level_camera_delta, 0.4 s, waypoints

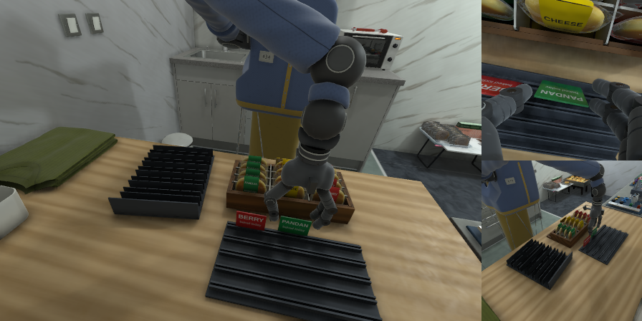R 159 427 378, 0 100 0, 100 0 -5, 83, tips 0 -53 176, 15 52 178, -15 52 178. Base. Camera 503, 3 57 82, 100 -5 0

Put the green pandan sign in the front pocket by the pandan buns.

R500501500500500500490t500507500i500492500m500492500 B500500500
